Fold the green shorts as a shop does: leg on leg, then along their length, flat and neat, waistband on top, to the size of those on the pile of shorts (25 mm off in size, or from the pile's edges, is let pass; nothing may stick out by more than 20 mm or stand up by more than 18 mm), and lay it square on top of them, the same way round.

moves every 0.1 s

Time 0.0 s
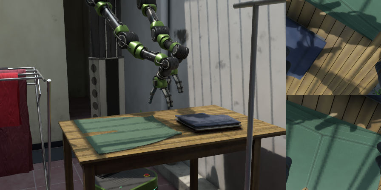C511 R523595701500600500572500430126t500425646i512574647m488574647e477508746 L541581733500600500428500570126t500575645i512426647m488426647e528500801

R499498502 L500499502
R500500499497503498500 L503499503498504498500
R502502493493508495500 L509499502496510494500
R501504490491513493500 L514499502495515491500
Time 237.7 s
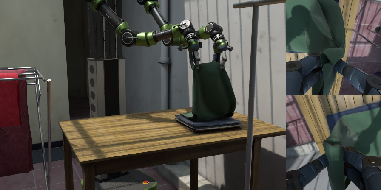C511 R571545690513598484486517597000t500490645i512506646m488505647e481505748 L604546695494597477537480409000t500507644i512491646m488491647e547507792

R499495486 L500494486497500498500
R499495485497501498500 L500495485497500498500
R499495484497501498500 L500495485497500498500
R499495484497500498500 L500494484497500498500
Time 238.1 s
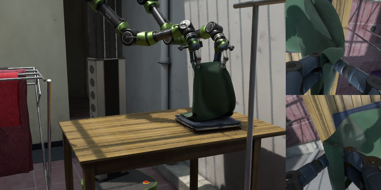C511 R572543684515597481487521597000t500490645i512506646m488505647e482504746 L604545689496596473536476410000t500507644i512491646m488491647e547505789

R499495484497500498500 L500494484497500498500
R499495483497500498500 L500494484497500498500
R499495483497500498500 L500495484497500498500
R499494483497500498500 L500494484497500498500
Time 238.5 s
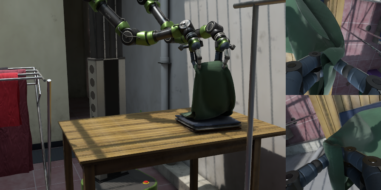C511 R572542678517596478487524596000t500489645i512506646m488505647e482503744 L605543683498595470536473411000t500507644i512492646m488491647e548502786

R499494484497500498500 L500495485497500498500
R499495486497501498500 L500495486497500498500
R499496487497500499500 L500495488498500498500
R498496488497500499500 L499495489498500498500
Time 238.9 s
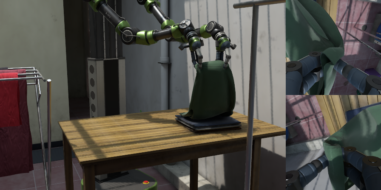C511 R572541673518595475488527595000t500489645i512506646m488505647e482502743 L605542678500595467535470411000t500507644i512491646m488491647e548499783

R498496490498500499500 L499495491
R498496492 L499496493498500499500
R498497494499500499500 L499496495
R498497496 L499498497
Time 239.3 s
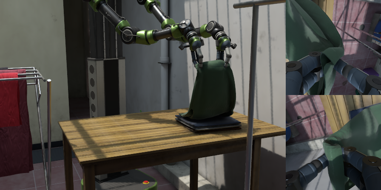C511 R572540670519595474488529595000t500489645i512506646m488505647e482501741 L605541675501594466535468412000t500507644i512491646m488491647e549497782

R498498498
hold
hold
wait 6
R499498500498501499500 L500497501499500499500
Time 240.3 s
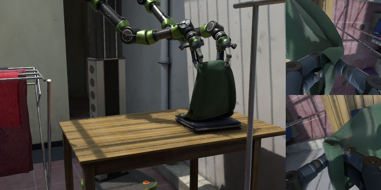C511 R572540670519594473488529595000t500489645i512506646m488505647e482501741 L605541675501594466535468412000t500507644i512491646m488491647e549497781

R500498499 L501497500499500498500
R501498497498501499500 L502497498498500498500
R502498495498500499500 L502498496
R502498493497500499500 L503498494498500499500
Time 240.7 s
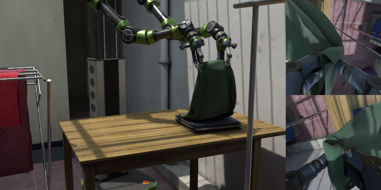C511 R573540669520594471489531594000t500489645i512506646m488505647e483500741 L606541674502593464534466412000t500507644i512491646m488492647e549497781

R503498491497500499500 L504498492497499499500
R503498490497500499500 L504498491497499499500
R503498490497500499500 L504498491497499499500
R503498490497501498500 L504498491497500499500
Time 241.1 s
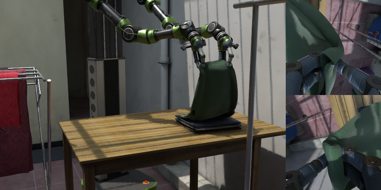C511 R575540665521593468490534593000t500489645i512506646m488505647e484498740 L608541671503592462534463414000t500507644i512491646m488491646e550494779

R503498491497501498500 L504498491497500498500
R503498491 L504498492497500498500
R502499492497500499500 L503498493
R501498494 L502498495498499499500
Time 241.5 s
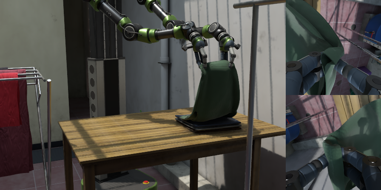C511 R577540662522591466491537593000t500489645i512506646m488505647e486496738 L610541667505591459534460415000t500507644i512491646m488492646e551490777

R500499496 L501498498
L500498500
L499497501499500500500
hold
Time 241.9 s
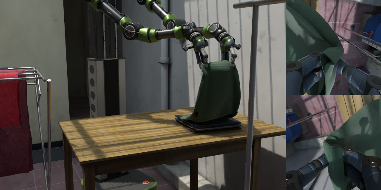C511 R577540661522591465491538592000t500489645i512506646m488505647e486495738 L610541666505591458534459415000t500507644i512491646m488492646e552489776

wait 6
R497498501
hold
R497499501 L498498502
R497500501 L498499503
R496502502501500500500 L497501503501500500500
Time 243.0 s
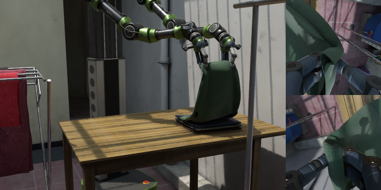C511 R577540661522591465491538592000t500489645i512506646m488505647e486495738 L610541666505590458534459416000t500507644i512491646m488492646e552489776

R496504504501499501500 L497503505501500501500
R496506505 L497505506502500501500
R496507506501499501500 L497507508502500501500
R495509506502499501500 L496508509502500501500
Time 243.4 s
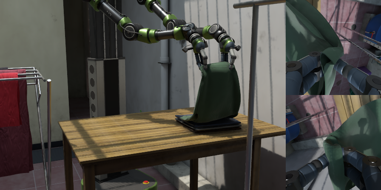C511 R577542662522591466490537592000t500489645i512506646m488505647e486496738 L610543667504591459534461415000t500507644i512491646m488492646e552490777

R495510507503499502500 L496510510502500501500
R495511508503499502500 L496511511503500502500
R495511509503499502500 L496512512503499502500
R494511510503498502500 L495512512503499502500
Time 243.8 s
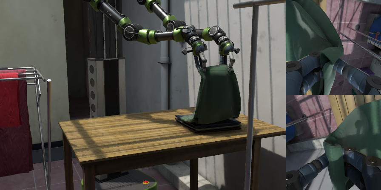C511 R576546664520593469488533594000t500489645i512506646m488505647e485497739 L609547670502593462535464414000t500507644i512491646m488492646e552491778

R494512511503498502500 L494512513503500502500
R494512511503498502500 L494511514504500502500
R494512512503499502500 L495511515504500502500
R494511512503499502500 L494512515504500502500
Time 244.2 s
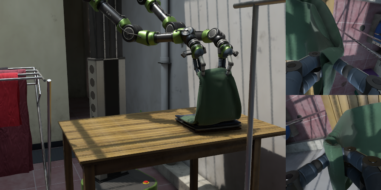C511 R575551668519595473485530594000t500489645i512506646m488505647e484498740 L607552674500594466536468412000t500507644i512491646m488492646e551494780

R494510513503498502500 L494511515504500501500
R494510512503498502500 L494510514504500501500
R493509512503498501500 L494509515504500501500
R493509512503499501500 L494508514503500502500
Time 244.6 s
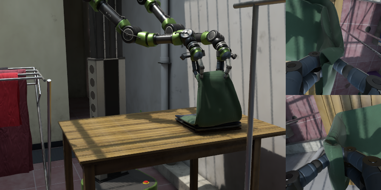C511 R573555672517596477483526595000t500489645i512506646m488505647e483500741 L606556679499595470536473411000t500507644i512491646m488492646e550497782

R494508512504499501500 L495507514503499502500
R494507512503499502500 L495507513503499502500
R495505510503499502500 L495506512503500501500
R495504509502499501500 L496504511503500501500
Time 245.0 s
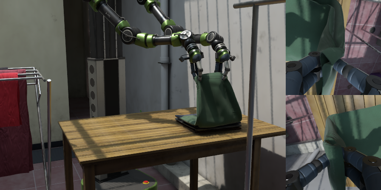C511 R572557675516597480482523596000t500489645i512506646m488505647e482502742 L605558682497596473537476410000t500507644i512491646m488492646e549499784

R496503508502499501500 L496503510
R496502507 L497502508
R496502505501499501500 L497501506501500500500
L498500504
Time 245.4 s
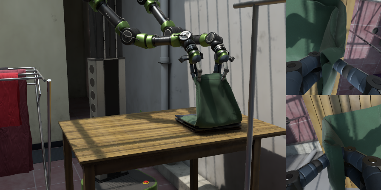C511 R571559678515597483480520596000t500490645i512506646m488505647e481502743 L604560685496597475537478410000t500507644i512491646m488492646e548501785

R497500502 L498499503
hold
hold
hold
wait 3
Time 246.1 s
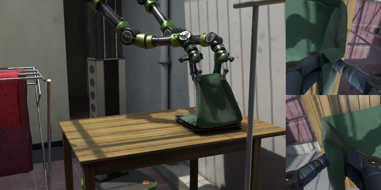C511 R571559678515597483480520596000t500490645i512506646m488505647e481503743 L604560686496597476537479410000t500507644i512491646m488492646e548501785

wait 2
L499499502500500501500
R498499502
R497500504501500500500 L498499504
R496500506 L497500506501500500500
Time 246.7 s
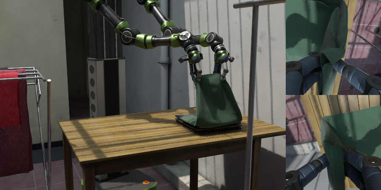C511 R571559679515598484480519596000t500490645i512506646m488505647e481503743 L603560686495597476537479410000t500507644i512491646m488492647e548501785

R496501507 L496501508
R495502509 L496502510
R495504510 L495504512
R494505512 L495504513
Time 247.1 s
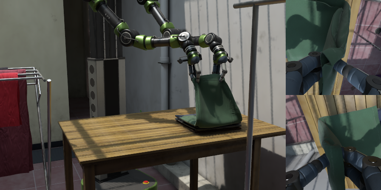C511 R570561682515598484480519596000t500490645i512506646m488505647e480505744 L602561689495597477537480409000t500507644i512491646m488492647e547504788

R494505514500499500500 L494505515
R493506515 L494506516
R493508516 L493507516500501500500
R492509516 L493508517
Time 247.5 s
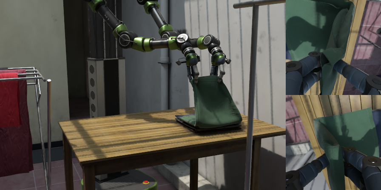C511 R569563687515598484479519596000t500490645i512506646m488505647e477508747 L601564694495597477537480409000t500507644i512491646m488492647e544508792

R492510517 L492510518
R492511518501499500500 L493510519501501499500
R492512519 L492512519
R492513519 L493512519
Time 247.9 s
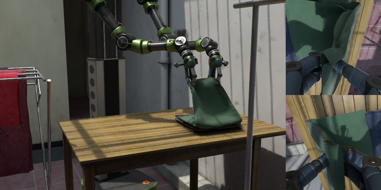C511 R567567693515598485478518596000t500490645i512506646m488505647e474511750 L599568700496597477536480409000t500507644i512491646m488492646e542513797

R492514518 L492514520501500500500
R492515518501499500500 L492515520
R492517519 L492516520502501500500
R492518519502499500500 L492518519
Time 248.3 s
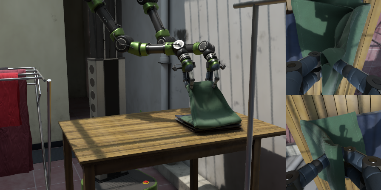C511 R564573699515598486478517596000t500490645i512506646m488505647e471514753 L597573707496598479535482408000t500507644i512491646m488492646e538516802

R492520519 L492519519502501501500
R492521518502499500500 L492521519502500501500
R492522518502499501500 L493521519502501501500
R492523517503499501500 L493523519502501500500
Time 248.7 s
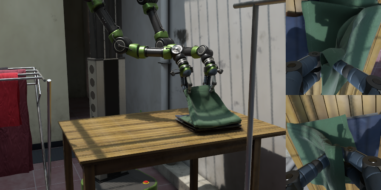C511 R562581705514598488476515596000t500490645i512506646m488505647e469516756 L594581713495598481535484408000t500507643i512491646m488492646e536519806

R493523516 L493522518502501500500
R493523516503499501500 L493523517503501500500
R493523516 L494522516503501501500
R493522515503499501500 L494522515503501501500
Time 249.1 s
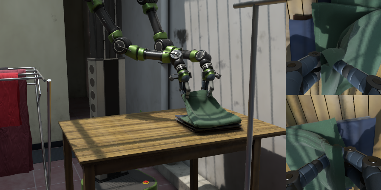C511 R561589710513599491475512596000t500490645i512506646m488505647e468517757 L592589719494599484534487407000t500507643i512491646m488492646e534521809

R493522514 L494521515503501501500
R493522513503500500500 L493521514
R493522513503500500500 L494520513503501500500
R494521512503500500500 L494520512
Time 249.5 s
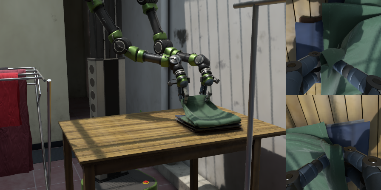C511 R559596714513599494475509597000t500490645i512506646m488505647e467517758 L591596723493599487533490406000t500507643i512491646m488492647e534522811

R494520512503500501500 L495519511503501500500
R495518511503499501500 L495518511503501501500
R495517510 L495517510
R496516509502499500500 L496516509502501501500
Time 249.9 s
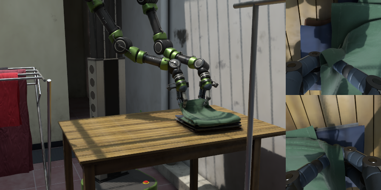C511 R558603719512599498475505597000t500490645i512506646m488505647e469516759 L589603727492599491532493405000t500507643i512491646m488492646e534522811

R496515508502500501500 L496515509502501501500
R496513508503500501500 L496513508502501501500
R496512507 L497511507502501500500
R496511506502500500500 L497510507502501500500
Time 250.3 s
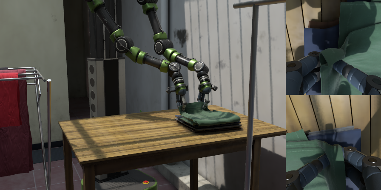C511 R557608721511599501474502597000t500490645i512506646m488505647e470515759 L589608730491599493530496405000t500507643i512491646m488492647e534521811

R497510506502500500500 L497509506502501500500
R497508505 L497508505
R497507504502500501500 L498507504502500501500
R497506504 L498506504
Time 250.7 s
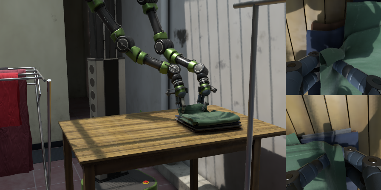C511 R556611723511599503474500597000t500490645i512506646m488505647e472514758 L588611731490599495530498405000t500507643i512491646m488492647e535521810

R498505503 L498505504
R498504503 L498504503501501500500
R498502502501499500500 L498503502
hold
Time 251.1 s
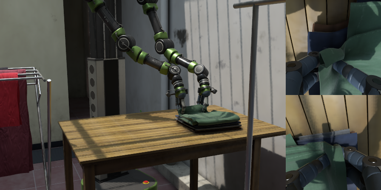C511 R556613723510599504474499597000t500490645i512506646m488505647e474513758 L588613732490599496529499404000t500507643i512491646m488492646e536521810

R498500501
hold
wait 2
L498500502t500492496i500508496m500508496
L498500504t500513503i500488502m500488502
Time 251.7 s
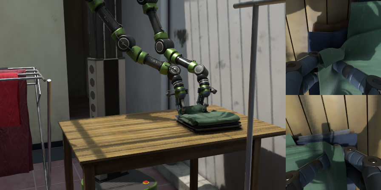C511 R556613724510599504474499596000t500490645i512506646m488505647e474513758 L588613732490599496529499404000t500507643i512491646m488491647e536521810

L497500505t500539505i500466503m500467503
L498499505t500546503i500459501m500460501
L498498504t500544498i500466499m500469500
L498498503t500535494i500478497m500477497
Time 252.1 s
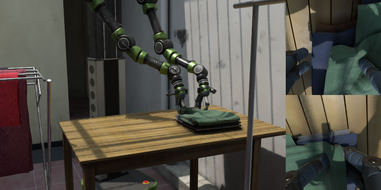C511 R556613724510599504474499596000t500490645i512506646m488505647e474513758 L587613734490599496529499404086t500555647i512450648m488453649e535521811

L498499503t500525493i500489498
L498499503
L497498504t500507497
L497498504t500501500
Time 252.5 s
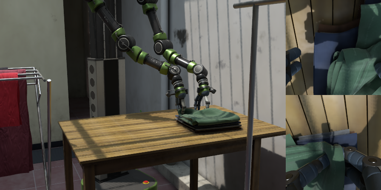C511 R556613724510599504474499596000t500490645i512506646m488505647e474513758 L587613735490599496529499404112t500572641i512443647m488443647e534522812

L497498505t500497502
L498498504t500494502
L498498504t500490503
L498498504t500490503
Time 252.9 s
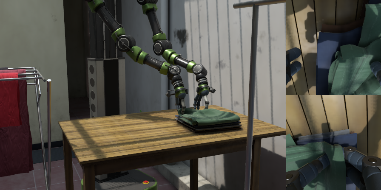C511 R556613724510599504474499596000t500490645i512506646m488505647e474513758 L587612736490599496529499404105t500565644i512443647m488443647e533523814

L498499504
L498499504t500496501
L498499505
L498498504
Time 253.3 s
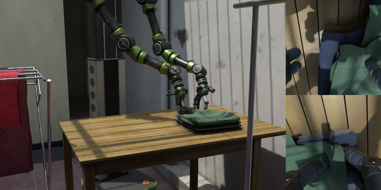C511 R556613724510599504474499596000t500490645i512506646m488505647e474513758 L586612738490599496529499404099t500559645i512443647m488443647e532523815

L498497503
L498496501
L499494501
L499492501
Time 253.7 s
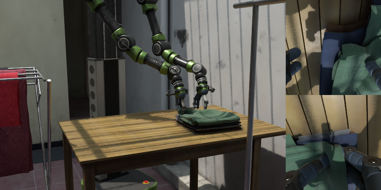C511 R556613724510599504474499596000t500490645i512506646m488505647e474513758 L586611738490599496529499404099t500559645i512443647m488443647e531524816

L500489501
L500487501
L501484501
L503482501
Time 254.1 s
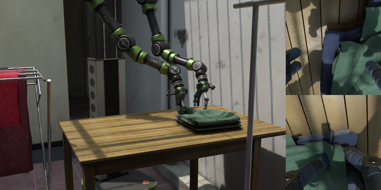C511 R556613724510599504474499596000t500490645i512506646m488505647e474513758 L587607738490599496529499404099t500559645i512443647m488443647e530524817

L504481501500500499500
L505480502
L506478502501500499500
L507477502
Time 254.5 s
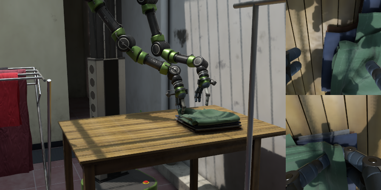C511 R556613724510599504474499596000t500490645i512506646m488505647e474513758 L589600739491600497529499404099t500559645i512443647m488443647e530525818

L509477502501500499500
L510477501
L514476500500500499500
L518476498500500498500
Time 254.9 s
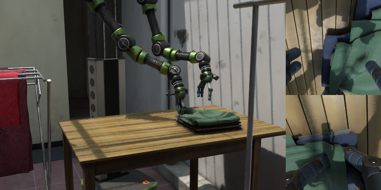C511 R556613724510599504474499596000t500490645i512506646m488505647e474513758 L593592739492600497529499404099t500559645i512443647m488443647e531525818

L523476496501500498500
L527477494501500498500
L530477492501500498500
L533479491501500498500
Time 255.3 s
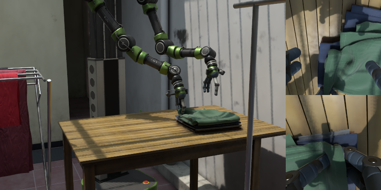C511 R556613724510599504474499596000t500490645i512506646m488505647e474513758 L603585737494600498529500404099t500559645i512443647m488443647e536522814

L535479490501500498500
L536480490501500497500
L535481489
L534483490501500497500
